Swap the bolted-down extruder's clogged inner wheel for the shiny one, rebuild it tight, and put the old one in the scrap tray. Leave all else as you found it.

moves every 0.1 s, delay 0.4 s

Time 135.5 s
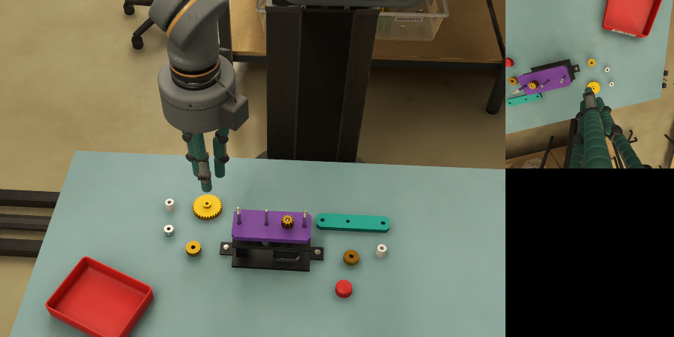C549 R482681400500600500410500457023e501573444

R526508488
R513516494
R504525498
R500529500
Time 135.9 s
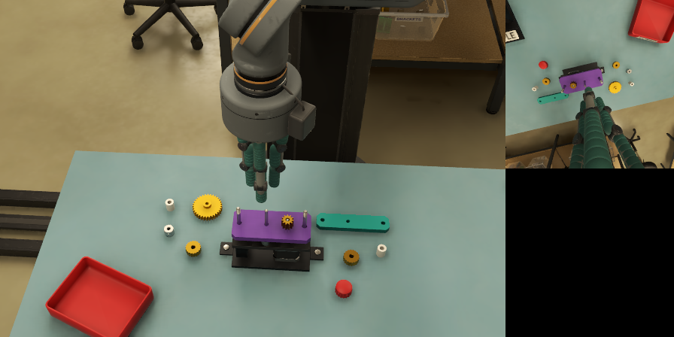C549 R502677390500600500410500457023e512574439

R500527500
R500520500
R500512500
R500505500
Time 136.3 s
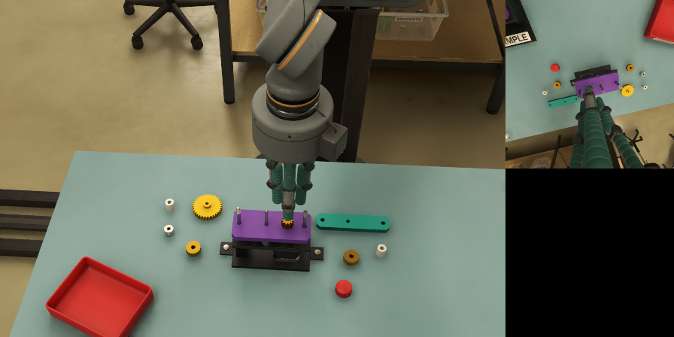C549 R507684388500600500410500457023e514577436

R499502500
R500501500500500500487
hold
R500500500
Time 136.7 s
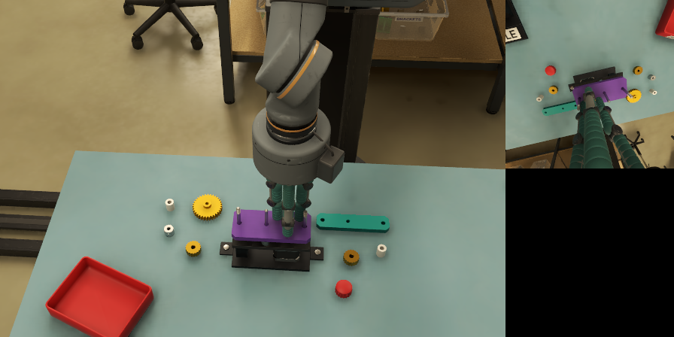C549 R507693388500600500410500457023e513581432

hold
hold
hold
R500500500500500500495
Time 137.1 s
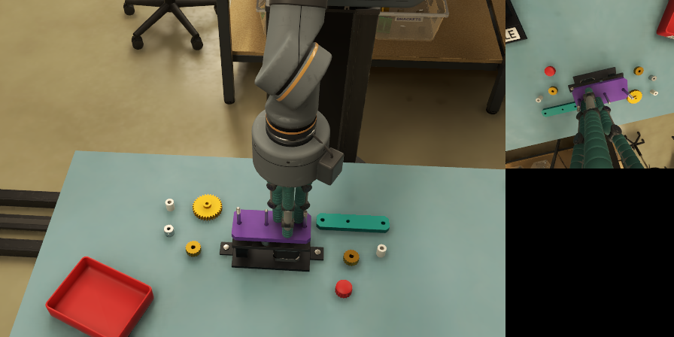C549 R507694388500600500410500457016e513581431

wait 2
R500493500
R500486500
R500480500
R500475500
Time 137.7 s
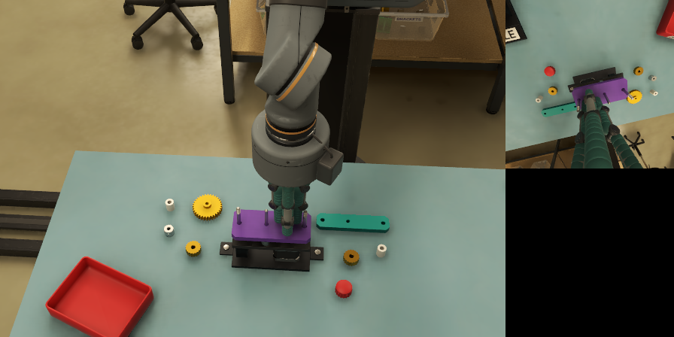C549 R507694388500600500410500457014e513581431

R500473500
R501474500
R507479498
R515485495
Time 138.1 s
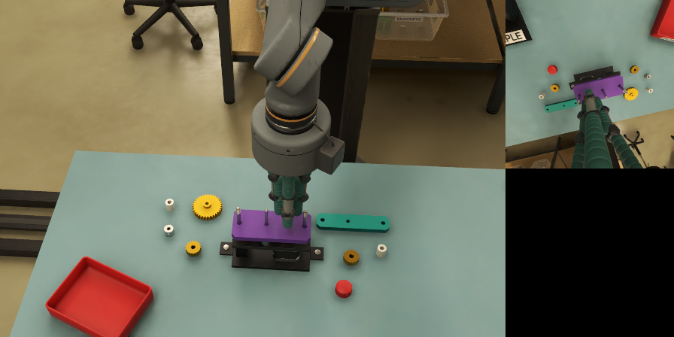C549 R507686388500600499410500457014e514577435

R528494489
R539501485
R545510484
R545518484
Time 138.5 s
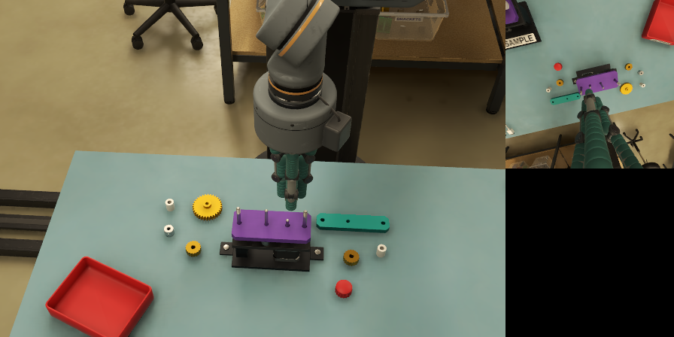C549 R510676387500600500410500457014e516574438

R542525485
R537531486
R530539489
R522544492
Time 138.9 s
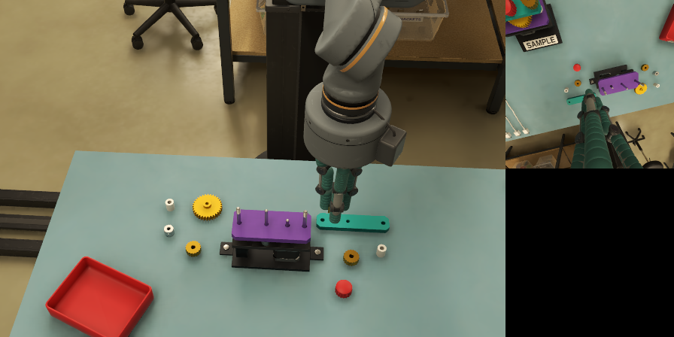C549 R528680380500600501410500457014e527579432

R512544495
R504541498
R500533500
R499525500
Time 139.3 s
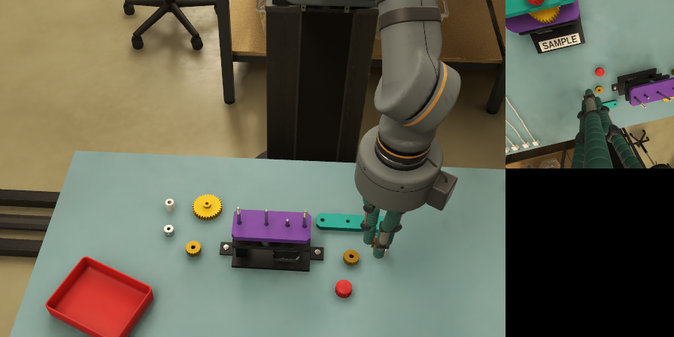C549 R541694375500600501410500457014e534587425

R499515500
R499508500
hold
R500502500
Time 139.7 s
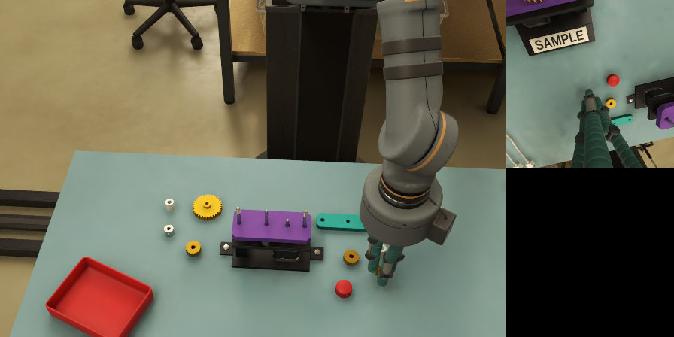C549 R543711374500600500410500457014e537598418

hold
hold
R500500500
hold
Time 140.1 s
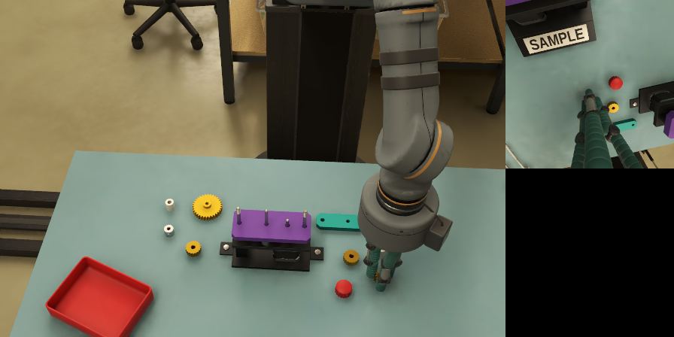C549 R543713374500600500409500457014e537599418

hold
hold
R500500499500500500510
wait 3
R500498501
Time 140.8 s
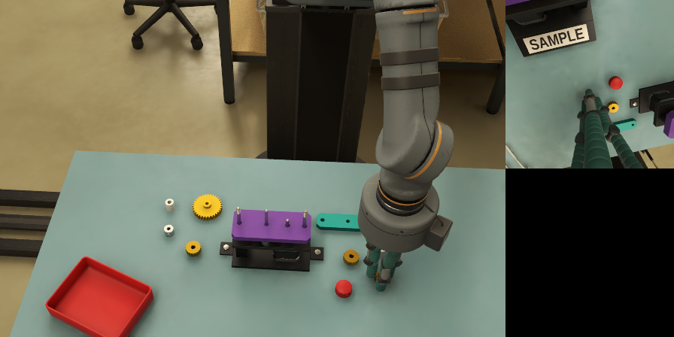C549 R543713375500600500410500457014e537599418

R500493501
R500483500
R499470500
R496459502500500500540
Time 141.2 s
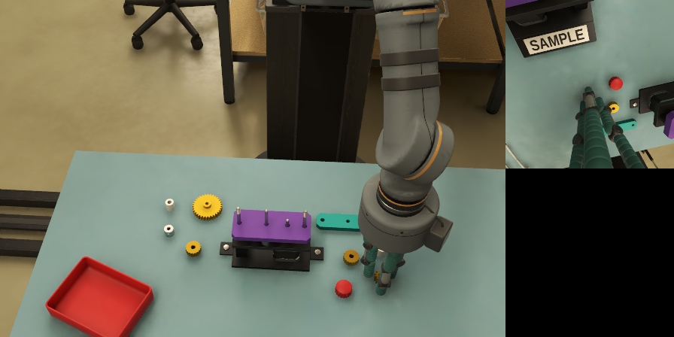C549 R543713374500600500410500457025e537599418

R489453505500500500540
R480453508501500500540
R471457510501500500540
R465462513501500500540
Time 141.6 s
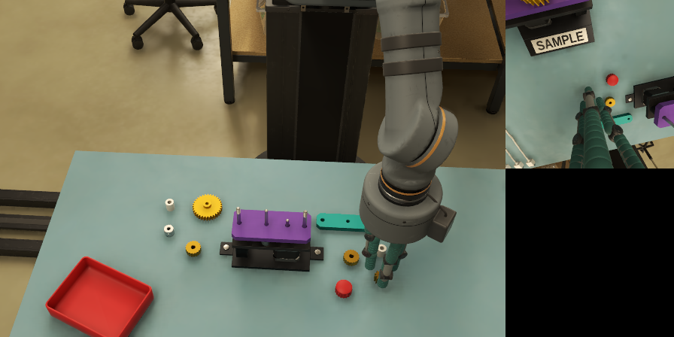C549 R543703374500600499410500457025e536591422

R459467516501500500536
R456474518
R452481518
R453490517
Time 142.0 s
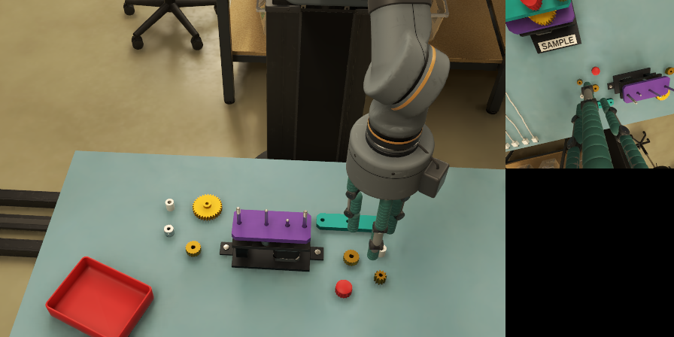C549 R533683378500600499410500457054e528579431

R457502516
R466514514
R480525508
R492531503
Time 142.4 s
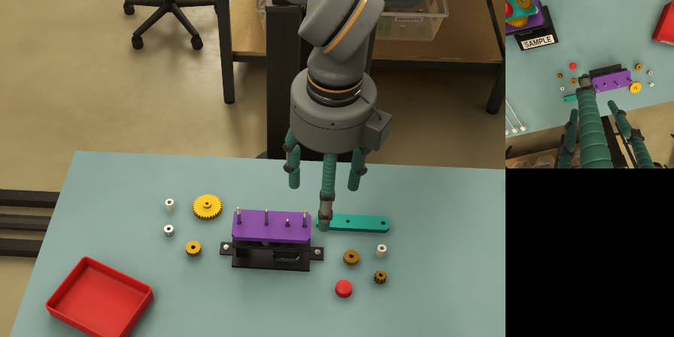C549 R514673386501600499410500457086e517573440

R498534500
R500532500
R500528500
R500521500
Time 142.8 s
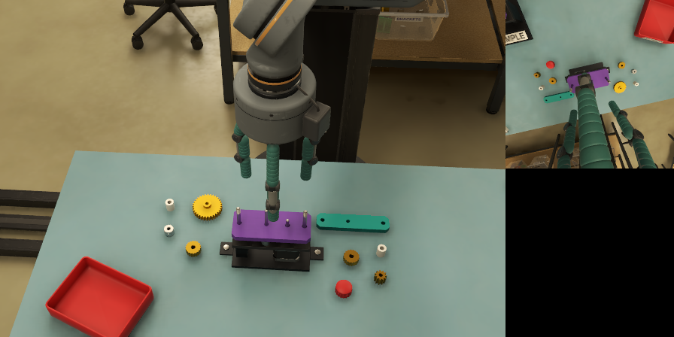C549 R502680391501600500410501457086e510575439

R500513500
R501507500
R501503500500501500500
R500501500500501500483
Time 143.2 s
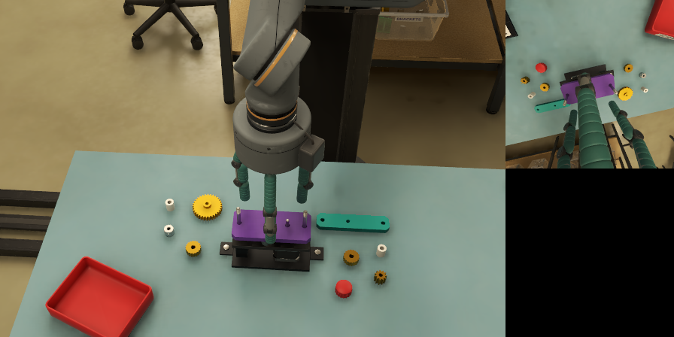C549 R501693391500600500410501457086e509580433

hold
R500500500500499500500
hold
hold
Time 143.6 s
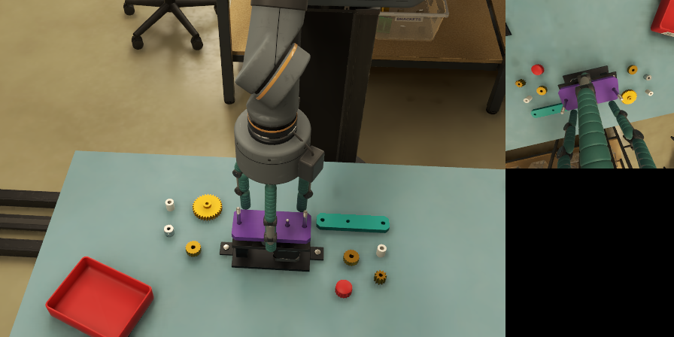C549 R502696391500600500409500458086e509581432

hold
R500500500500500500493
R500500500500500500504
hold
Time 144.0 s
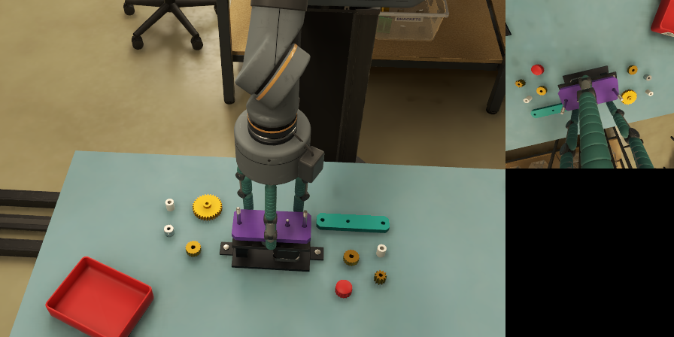C549 R502696391500600500410500457074e509581432

hold
R500494500
R500487500
R500479500
R500474501
R500472500
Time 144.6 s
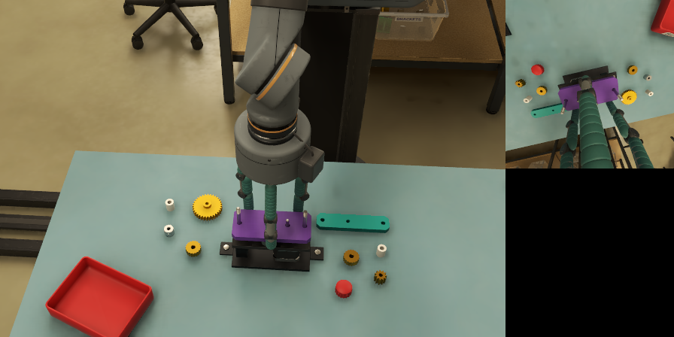C549 R502696391500600500410500457073e509581433

R500472500
R500471501
R500471503
R501478511
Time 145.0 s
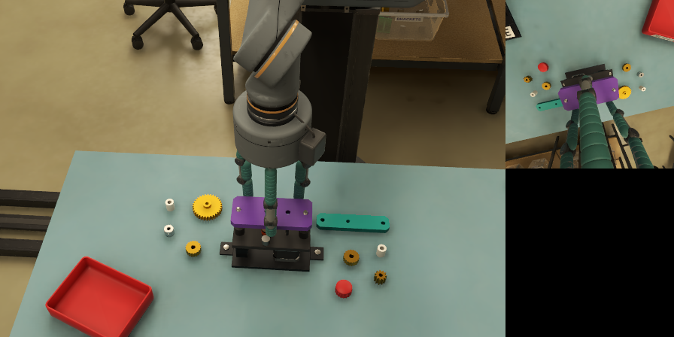C549 R502685391500600500410500457073e510576437

R502488521
R502504530
R502520536
R502533535
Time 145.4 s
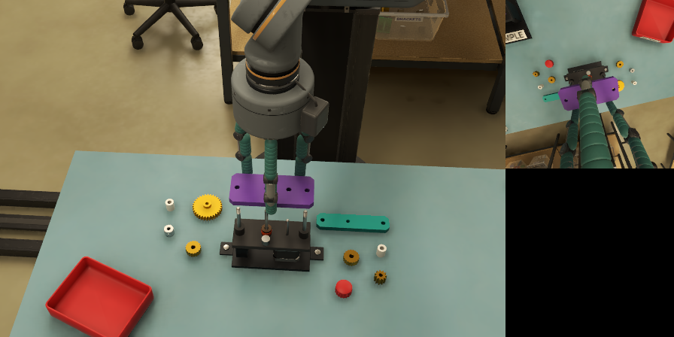C549 R502673393500600500410500457073e511571444

R503540531
R503545525
R501547518
R500547511
